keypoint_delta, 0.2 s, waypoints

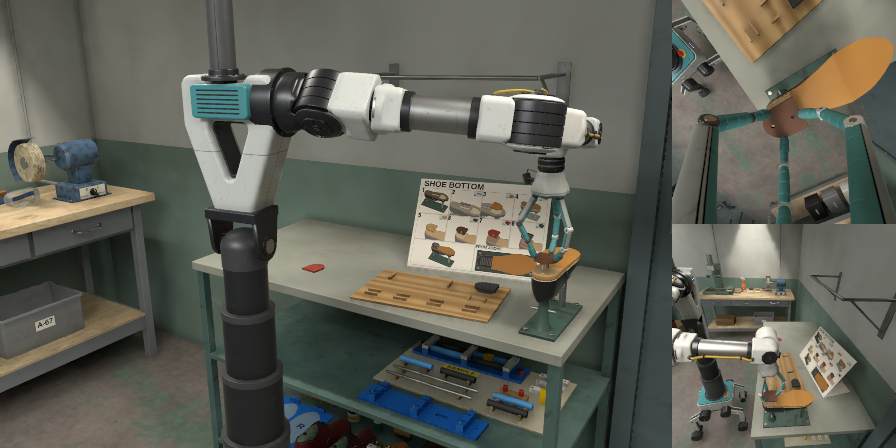R 493 493 1420, 2 100 1, 99 -2 -11, 47, tips 0 -29 198, 27 16 199, -25 15 199. Base. Camera 1501, -1 27 96, 100 3 0

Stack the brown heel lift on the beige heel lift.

R498507501516499497486499501t500511497i485491496m514492496
